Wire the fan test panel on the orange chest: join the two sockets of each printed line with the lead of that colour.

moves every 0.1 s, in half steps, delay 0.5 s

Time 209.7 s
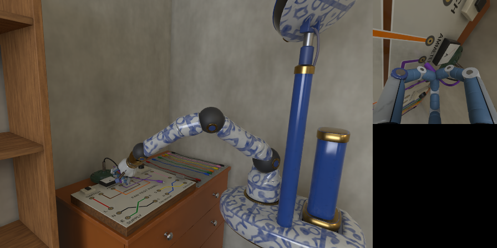C511 R424615501450569552450428547001t500493629i509504632m492505632e523533445

hold
hold
R501508503
R502506501500502500500
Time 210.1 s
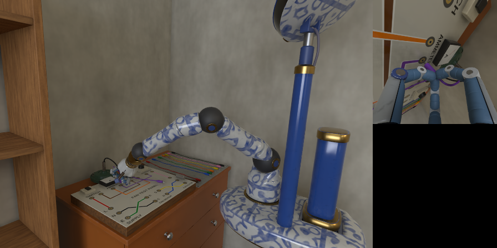C511 R424615501451570552448428547001t500494629i509505632m492505632e523533445

R501506498499502502500
R503510495
R500512500497500501500
R499514506t500501500
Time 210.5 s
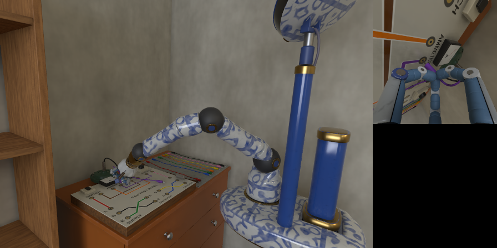C511 R424615501451570552449428547002t500494629i509505632m492506632e523533445

R499518506
R499520502
hold
R498518504
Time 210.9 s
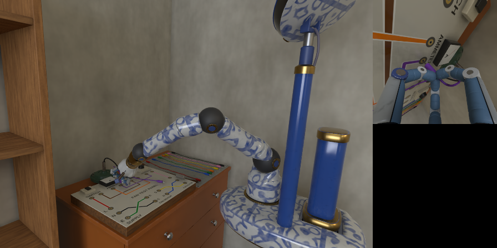C511 R424615500450569552450428548002t500494629i509505632m492506632e523533444

hold
hold
R499514502
R499512502
